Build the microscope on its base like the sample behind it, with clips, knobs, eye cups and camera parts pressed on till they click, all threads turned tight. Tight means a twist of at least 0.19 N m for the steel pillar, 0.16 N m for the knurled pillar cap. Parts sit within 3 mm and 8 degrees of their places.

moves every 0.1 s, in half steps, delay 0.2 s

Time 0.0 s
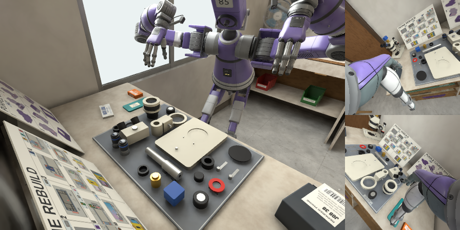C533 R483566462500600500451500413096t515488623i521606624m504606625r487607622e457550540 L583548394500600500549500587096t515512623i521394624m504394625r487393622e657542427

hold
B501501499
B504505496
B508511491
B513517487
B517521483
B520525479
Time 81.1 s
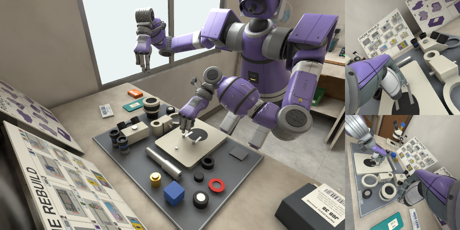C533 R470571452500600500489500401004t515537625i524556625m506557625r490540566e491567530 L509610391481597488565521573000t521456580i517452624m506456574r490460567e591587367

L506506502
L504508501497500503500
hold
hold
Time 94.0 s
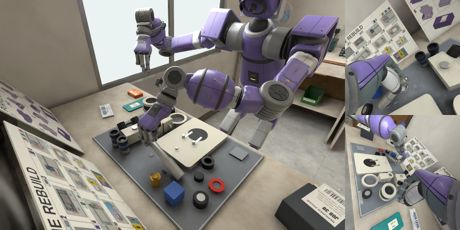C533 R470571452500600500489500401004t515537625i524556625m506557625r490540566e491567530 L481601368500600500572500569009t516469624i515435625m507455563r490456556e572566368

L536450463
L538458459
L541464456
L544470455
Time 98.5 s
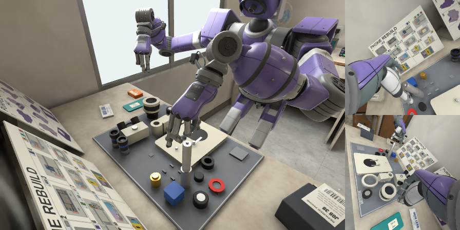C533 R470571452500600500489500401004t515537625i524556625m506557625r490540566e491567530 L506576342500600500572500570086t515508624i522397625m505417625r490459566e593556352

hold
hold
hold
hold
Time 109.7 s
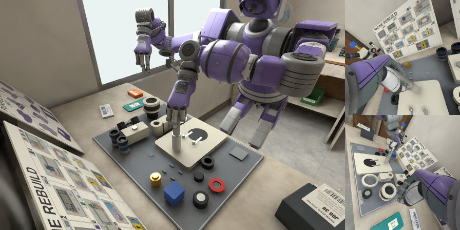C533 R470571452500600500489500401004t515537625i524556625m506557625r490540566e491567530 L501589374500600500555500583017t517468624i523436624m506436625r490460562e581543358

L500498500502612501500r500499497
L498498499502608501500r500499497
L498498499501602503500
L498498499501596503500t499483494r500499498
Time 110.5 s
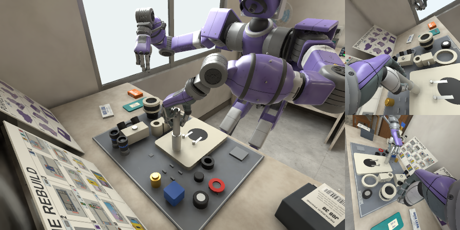C533 R470571452500600500489500401004t515537625i524556625m506557625r490540566e491567530 L501589374501600500586499448017t517468624i523437624m506436625r490458557e593550352

L497498501502606501500t499489496i500504499m500505498
L497496503500598500500t500497500i500501500m500501500r500501500
L499496504500568500500t500501500i500499500m500499500r500501501
L499498504501500498500t499501500i500498500m500498500e497494501
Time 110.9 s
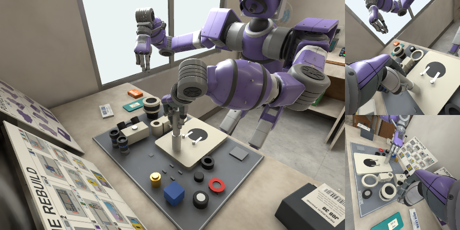C533 R470571452500600501489501401004t515537625i524556625m506557625r490540566e491567530 L501589374499600500527500404018t518470624i523436625m506436625r490457556e575550362

L499500502499442497500t498500499i500497500m500497500e558504456
L503500499498410499500t498500499i500497500m500497500
L502500501500396500500i500499500m500497500
L501500503502396501500
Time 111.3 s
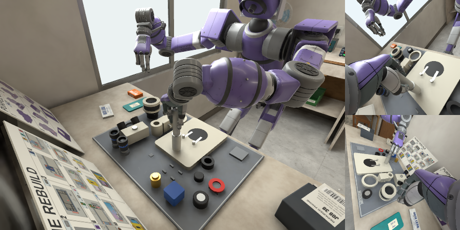C533 R470571452500600500489500401004t515537625i524556625m506557625r490540566e491567530 L501589374500600499553499415024t516473624i523434625m506433625r490458557e583550357

L500500500502402501500t500501500e558476473
L500500500500406500500
L501500503500408500500t500501500i500499500r500501503e516488493
L499500502499404502500t499502500i500498500r500501505e495522502
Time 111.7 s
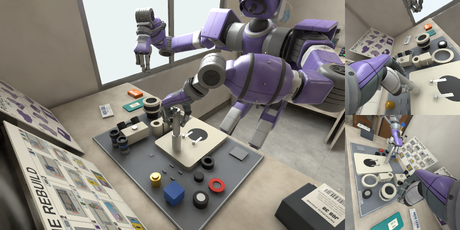C533 R470571452500600500489500401004t515537625i524556625m506557625r490540566e491567530 L501589374501600499597499474026t516473624i523434625m506431625r490458557e596546350

L498500499501394503500t499502501i500498501r500501506
L498498499502390501500m500499501r500501505
L498498499500388500500r500501504
L498498499498388499500t499495500i500504500m500504500e421482542
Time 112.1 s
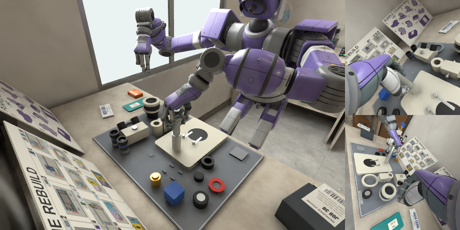C533 R470571452500600500489500401004t515537625i524556625m506557625r490540566e491567530 L501589374500600501588500548029t516475624i523431625m506431625r490459563e591549352

L498500499499390497500t499494500i500505500m500505500
L500500500499396497500t500495500i500505500m500505500e420468556
L502502501499408497500t500496499i500502499m500501499e430446556
L502498501498434499500t501489497i500505499m500505498r500499498e453450544
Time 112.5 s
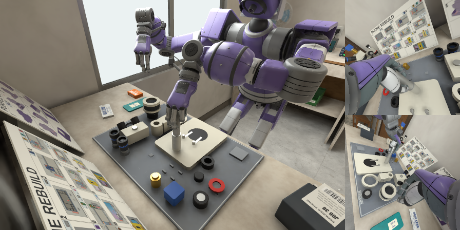C533 R470572452500600501489501401004t515537625i524556625m506557625r490540566e491567530 L501589374500600501526499597021t515471625i523436626m506435626r490460566e574545362

L500498500498468499500t502482494i499508497m500508496r500500497
L501500498500492500500m500508497
Lt503483494i498509497m500508497r500500497
Lt503482494m500508497r500500497
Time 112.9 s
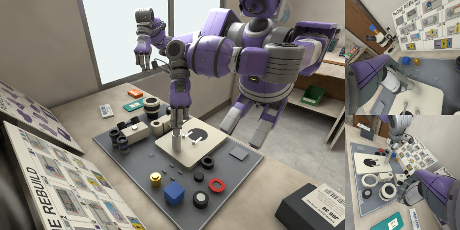C533 R470572452500600501489500401004t515537625i524556625m506557625r490540566e491567531 L501589374500600500496500600017t514469624i524437625m506436625r490460563e568538368

L500498500500518500500t503480493i498510497m499509497e513482490
L500498500500550500500r500499497e534470473
L501498498501578498500
L501500498501598498500r500499497
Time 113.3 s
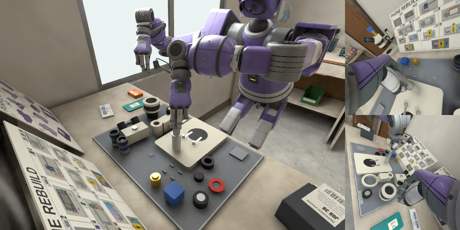C533 R470572452500600500489500401004t515537625i524556625m506557625r490540566e491568530 L501589374500600500513500599017t515469624i523437625m505437625r490460560e572535365

L500500500500608500500
L500498500502614501500
L500498500502608501500m501507497r500499499e573512462
L500498500502604501500t500481494i499509497
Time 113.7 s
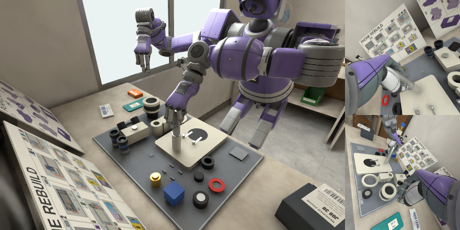C533 R470571452500600500489500401004t515537625i524556625m506557625r490540566e491568530 L501589374501600500578499562017t516469624i523437625m505437625r490459557e588537354

L500500500502598501500
L499498502501592503500t500482494r500499499
L497498501501588503500t500484495i499508498m500507498
L497498501500590500500m500506498
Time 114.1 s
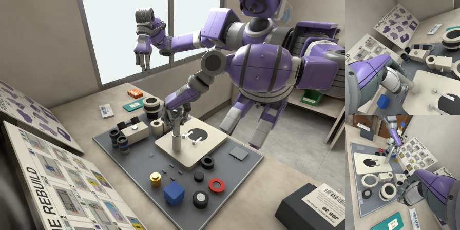C533 R470571452500600500489500401004t515537625i524556625m506557625r490540566e491567531 L501589374501600500600499494017t515469624i524437625m506437625r490457556e597540350

L497498501500594500500t500485495i499507498e459550516
L497498501500598500500t500486496i499506498m500505498
L499500502500604500500t500488497i499505499m500504499
L499500502500602500500t500492498i499503499m500502499
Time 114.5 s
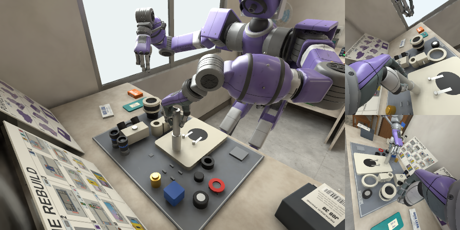C533 R470571452500600500489500401004t515537625i524556625m506557625r490540566e491567530 L501589374500600500573500431017t515470624i524437625m506437625r490457555e589549353

L499498502500594500500t500499500i500501500m500501500
L500498504501562498500t499500500i500499500m500499500
L500500504499496497500t499501500i500499500m500498500
L500500500496438499500t498501499i500498500m500497500
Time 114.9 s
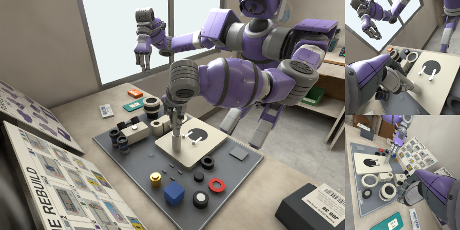C533 R470571452500600501489500401004t515537625i524556625m506557625r490540566e491567530 L501589374499600501518501402020t517472625i524437625m506437625r490457555e572549364

L503500499498408499500t498500499i500497500m500497500e588506440
L502500501500398500500t499503499i500496500m500496500r500501503
L502500501500398500500t500503500i500496500r500503506
L502500501500402500500t500502500r500503507
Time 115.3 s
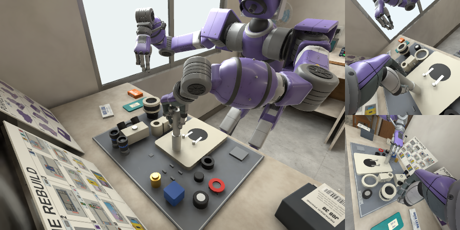C533 R470571452500600500489500401004t515537625i524556625m506557625r490540566e491567530 L501589374500600499571499429026t515474624i524433625m506433625r490457556e588550354

L500500500502406501500m500499500r500501506
L500500500502408501500r500500505e513490494
L500502500500402500500e492514503
L499500502500394500500
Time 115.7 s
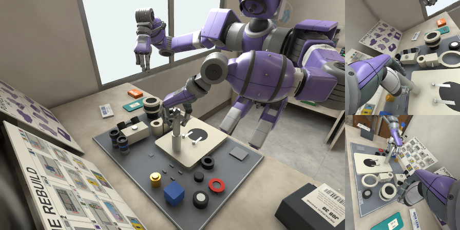C533 R470571452500600500489500401004t515537625i524556625m506557625r490540566e491567530 L501589374501600500600499493030t515476624i524431625m506431625r490460564e596546350

L498498499499390502500
L498500499500388500500i499501500
L498500499500388500500t500496500i499505500m500505500
L500500500499390497500i500505500e417488551
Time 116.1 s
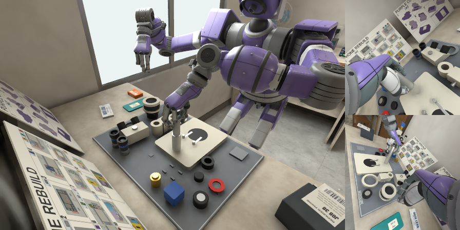C533 R470571452500600501489500401004t515537625i524556625m506557625r490540566e491567530 L501589374500600501574500567030t515476624i524431625m506431625r490460566e587548355

L502502501499396497500t500496500i500505500m500505500e422466555
L502500501499408497500t500497500m500503500e430446556
L500498500499460497500t500499500i500501500m500501500e469436531
L500498500498524499500t501491498i499504499m500505498r500500498e516450491
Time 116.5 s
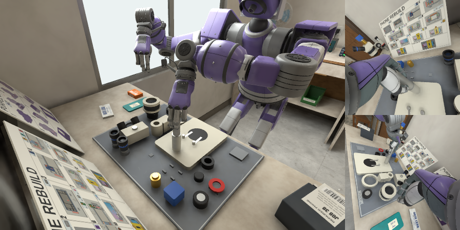C533 R470571452500600501489501401004t515537625i524556625m506557625r490540566e491567530 L501589374499600501508499600021t515472624i524436626m506435626r490460566e571541365

L502500501500574500500t502484495i499508497m499508496r500500497
L502500501501600498500t501488496i499506498m499507497
L500500500501608498500t499488496i499506498r500500497
L500500500502610501500t499487496i499508498m500507498r500500497
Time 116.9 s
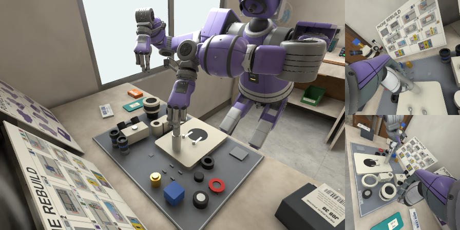C533 R470571452500600500489500401004t515537625i524556625m506557625r490540566e491567531 L501589374500600500549500587017t517469624i524437625m506436625r490460563e579535359

L500498500502608501500t499484495i499508497m500508497e576512461
L501498498502604501500t500483494i499508497r500499497
L500498500502600501500t500482494i498510497m500510496
L500498500501592503500r500499497
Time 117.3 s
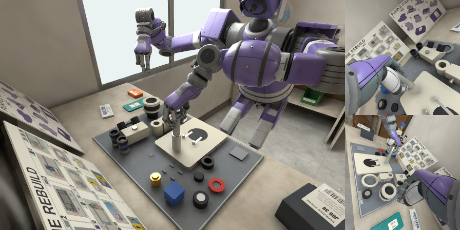C533 R470571452500600500489500401004t515537625i524556625m506557625r490540566e491567530 L501589374501600500597499525017t516469623i524438625m505437625r490459560e594538351

L498498499501588503500
L498498499500590500500
L498498499500592500500t499482494i499509497r500499499e458542518
L498498499500596500500
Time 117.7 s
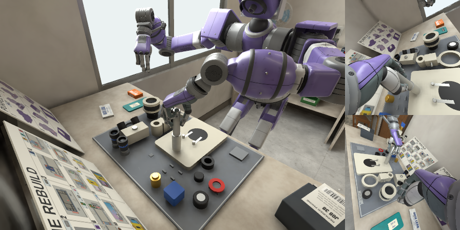C533 R470571452500600500489500401004t515537625i524556625m506557625r490540566e491567530 L501589374501600500591499458017t516469624i523438625m505437625r490458557e595545351

L498498499500602500500t499483495i499508498m500508497r500499499
L497498501500604500500t499491498i499504499m500504499
L497498501500594500500t499500500i499500500m500501500r500501501
L499498502500548500500t500501500i500499500m500499500r500501501
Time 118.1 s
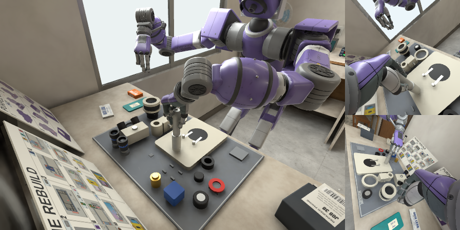C533 R470571452500600501489501401004t515537625i524556625m506557625r490540566e491567530 L501589374500600500539500408017t516470624i524438625m506437625r490457556e579550359

L499500502498482499500t499501500i500499500m500498500
L500500500499430497500t499500500i500498500m500497500e569506450
L503500499499402497500t499501500i500497500m500497500
L502500501500396500500t499502499i500497500m500497500
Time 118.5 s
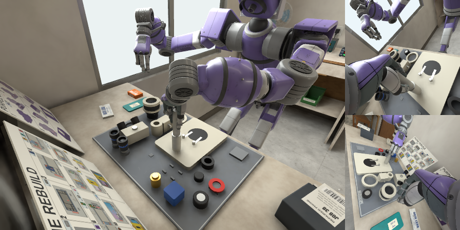C533 R470571452500600500489500401004t515537625i524556625m506557625r490540566e491567531 L501589374500600500542500409022t516473624i524436625m506435625r490458557e580549359

L502502501500398500500t500502499e575480463
L500500500500404500500t499501500i500497500m500498500r500501504
L500500500499410502500t499501500m500498500r500501505
L499500502501412503500i500498500m501498500r500501506e515500495
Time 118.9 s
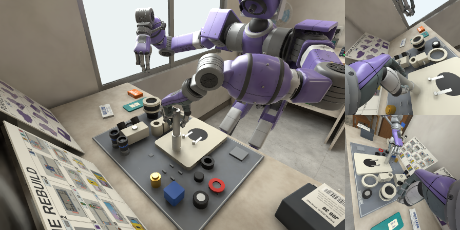C533 R470571452500600500489500401004t515537625i524556625m506557625r490540566e491567530 L501589374501600499593499463027t516475624i524433625m506432625r490459558e595545351

L502500501502406501500r500501505e490524504
L500500500500394500500i500499500
L498500499500388500500r500500502
L496498499500388500500t500500501i500501500m500501500
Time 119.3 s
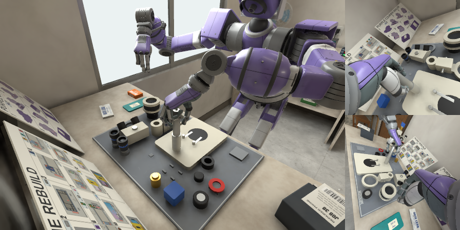C533 R470571452500600501489500401004t515537625i524556625m506557625r490540566e491567530 L501589374501600500595499532030t515475624i524431625m506431625r490460565e594547351

L498500499498390499500t500497501i500505500m500505500r500500501e420490544
L500500500498388499500t500496500e414486554
L500500500499398497500t500494500i500505500m500505500e421468557
L500500500499412497500t500495499i500502499m500501499e432448557
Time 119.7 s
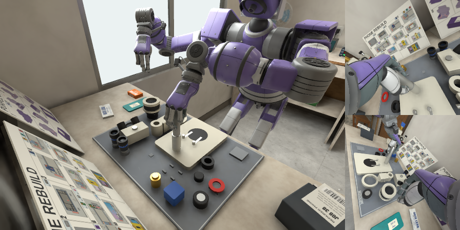C533 R470571452500600501489501401004t515537625i524556625m506557625r490540566e491567530 L501589374499600501539500592024t515473625i524435625m506434625r490460566e578545360

L502498501498440499500t501490497i499504498m500504498r500499498e459458540
L502498501498474499500t502483494i499507497m499508496r500500497
Lt502481493i499509497m499510496
Lt502482494i499510497r500500497
